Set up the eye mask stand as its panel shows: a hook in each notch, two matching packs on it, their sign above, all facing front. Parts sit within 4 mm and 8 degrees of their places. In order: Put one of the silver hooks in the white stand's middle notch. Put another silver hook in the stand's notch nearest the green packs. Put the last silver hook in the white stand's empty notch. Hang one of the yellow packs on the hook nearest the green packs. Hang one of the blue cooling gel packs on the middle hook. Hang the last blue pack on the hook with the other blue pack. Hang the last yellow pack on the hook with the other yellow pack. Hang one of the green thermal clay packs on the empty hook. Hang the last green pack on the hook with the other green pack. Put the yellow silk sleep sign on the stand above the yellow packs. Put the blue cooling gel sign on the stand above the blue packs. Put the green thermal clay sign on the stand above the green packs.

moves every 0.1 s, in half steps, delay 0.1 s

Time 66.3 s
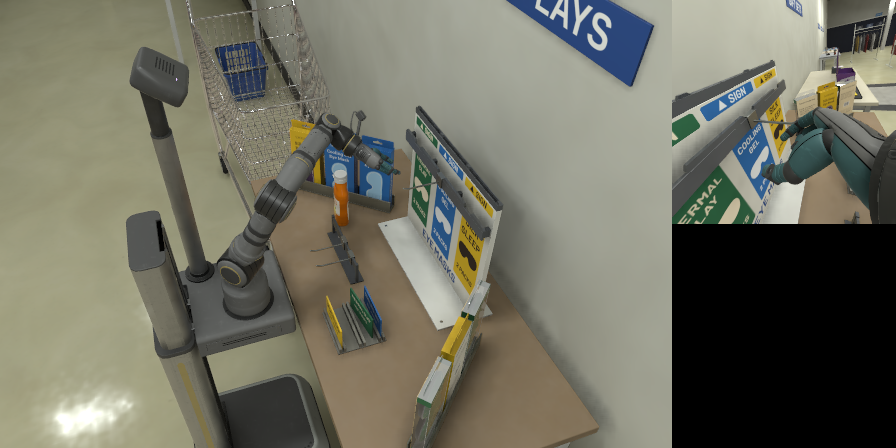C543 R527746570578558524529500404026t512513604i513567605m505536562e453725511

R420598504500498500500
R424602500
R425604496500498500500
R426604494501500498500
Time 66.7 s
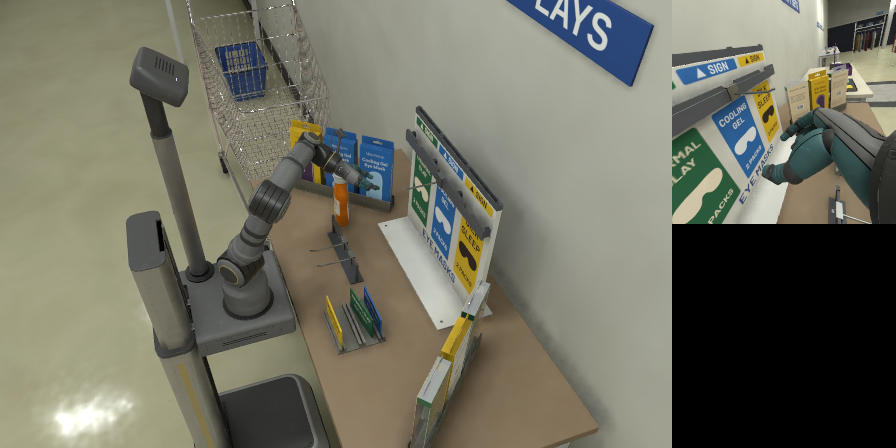C543 R514762571578557525530500405026t512512604i513567605m505536562e449724510

R426604494
R428604495e501498527
R428604495
R433604495500498500500
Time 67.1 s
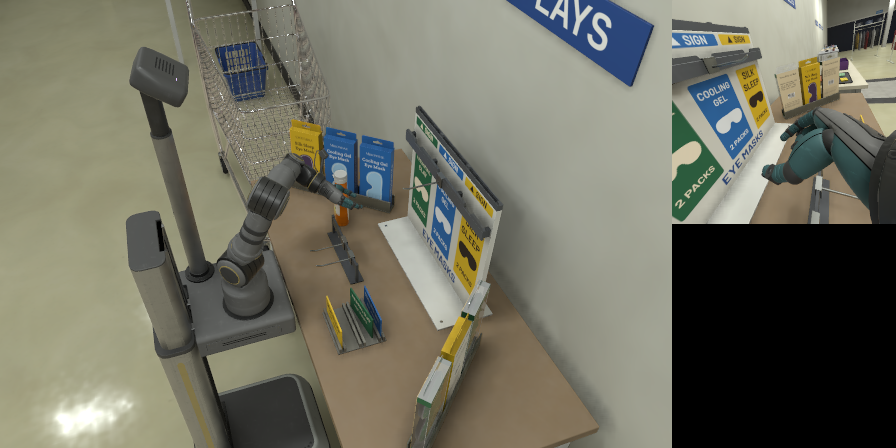C543 R503777571579556525530500405026t512512604i513567605m505536562e449723512

R437602494501498498500
R446600494502498496500
R455596494502500494500
R464594493502500494500e559540565
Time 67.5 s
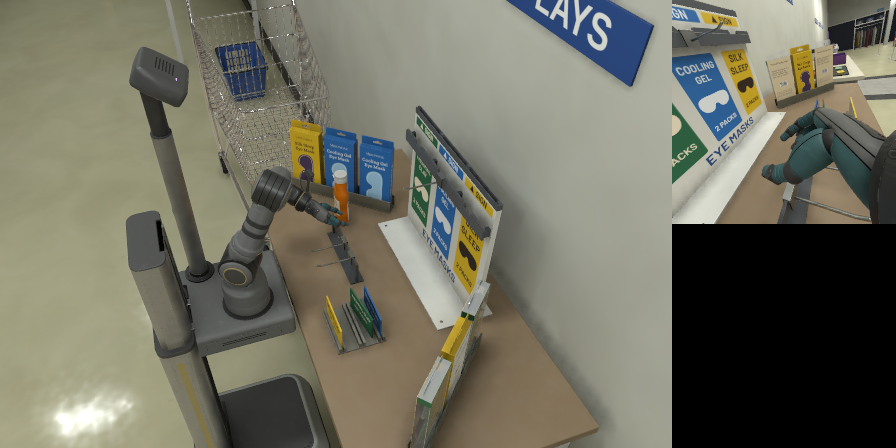C543 R491795570580554526531500405026t512512604i513567605m505536562e450724520

R473590493503500493500e564550565
R479580493503500493500
R485564494
R489544495502500496500e518526538
